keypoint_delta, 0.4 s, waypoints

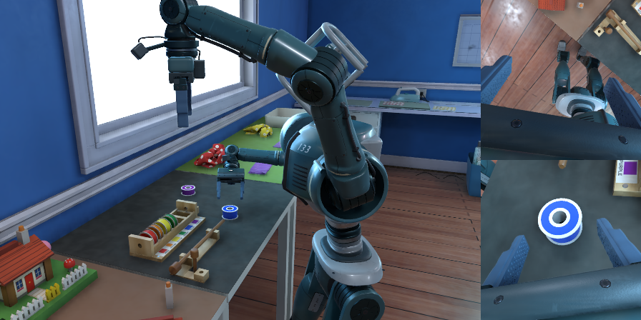R -46 625 1465, -3 63 -78, -100 -1 3, 82. L -118 163 815, 0 100 0, -7 0 100, 110. Base. Camera 694, 0 31 95, 100 1 0

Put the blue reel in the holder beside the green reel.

R500549463501502501501502501 L500500500 B500500500
